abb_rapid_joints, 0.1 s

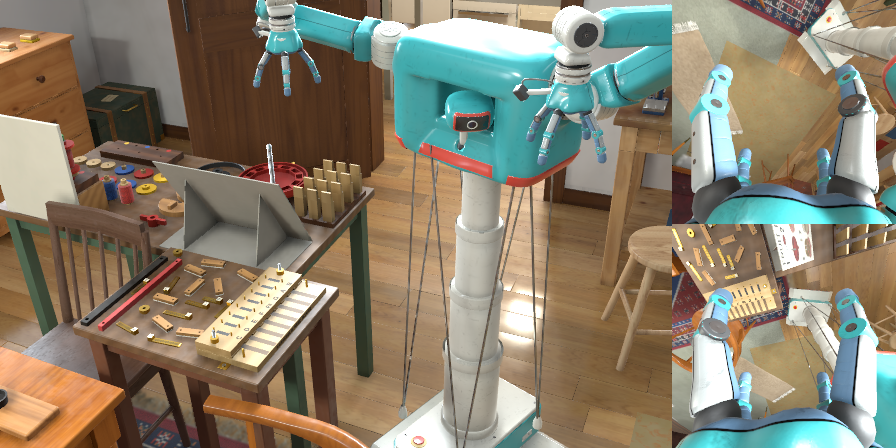R joints 74 83 -36 119 116 -113 -80, 313 -339 542, 1 0 -100, -77 64 0, 126, tips 0 -73 123, 73 0 123, 0 72 123, -72 0 123. L joints 10 125 15 121 -47 92 -54, 254 379 559, 1 0 -100, 0 -100 0, 126, tips 0 73 123, 73 0 123, 0 -73 123, -73 0 123. Torso joints 631. Base. Camera 1412 1045 1162, -57 -65 -50, -73 69 -6
T_ROB_R: MoveAbsJ [73.7,83.4,-36.4,118.6,115.6,-112.7,-80.4], vmax, fine, tool0;
T_ROB_R: g_MoveTo 126.1;
T_ROB_R: Set_thumb [0.0,-72.6,123.2];
T_ROB_R: Set_index [72.5,0.0,123.2];
T_ROB_R: Set_middle [0.0,72.4,123.3];
T_ROB_R: Set_ring [-72.4,0.0,123.3];
T_ROB_L: MoveAbsJ [10.0,125.2,15.3,120.7,-47.1,91.8,-53.7], vmax, fine, tool0;
T_ROB_L: g_MoveTo 126.1;
T_ROB_L: Set_thumb [0.0,72.7,123.1];
T_ROB_L: Set_index [72.8,0.0,123.1];
T_ROB_L: Set_middle [0.0,-72.8,123.1];
T_ROB_L: Set_ring [-72.8,0.0,123.1];
Set_torso [631.3];
Set_base [0.0,0.0,0.0];

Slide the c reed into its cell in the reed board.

T_ROB_R: MoveAbsJ [74.0,82.3,-37.0,117.8,115.0,-113.1,-80.4], vmax, fine, tool0;
T_ROB_R: Set_index [72.3,0.0,123.3];
T_ROB_R: Set_middle [0.0,72.3,123.3];
T_ROB_R: Set_ring [-72.3,0.0,123.3];
T_ROB_L: MoveAbsJ [8.6,126.0,15.5,120.0,-47.0,91.1,-54.7], vmax, fine, tool0;
Set_base [45.2,2.3,1.6];
